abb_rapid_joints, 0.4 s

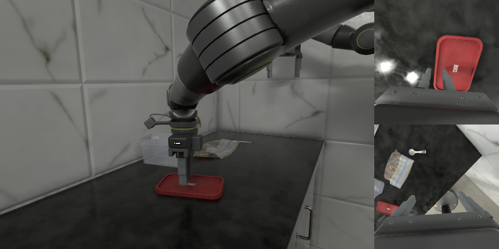R joints 80 -19 43 7 -116 37, 610 111 319, 0 0 -100, 0 -100 0, 110. L joints -17 66 95 66 -75 65, 312 575 52, 0 0 -100, 90 -43 0, 28. Torso joints 821. Camera -243 670 290, 97 -18 -17, -19 -98 -3
T_ROB_R: MoveAbsJ [80.3,-19.2,42.5,7.5,-116.3,36.7], vmax, fine, tool0;
T_ROB_R: g_MoveTo 110.0;
T_ROB_L: MoveAbsJ [-17.3,66.4,94.8,65.9,-75.0,64.5], vmax, fine, tool0;
T_ROB_L: g_MoveTo 27.6;
Set_torso [820.5];

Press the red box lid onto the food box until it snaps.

T_ROB_R: MoveAbsJ [80.4,-19.2,42.4,7.5,-116.3,36.7], vmax, fine, tool0;
T_ROB_L: MoveAbsJ [-16.2,63.3,92.6,63.3,-75.2,62.6], vmax, fine, tool0;
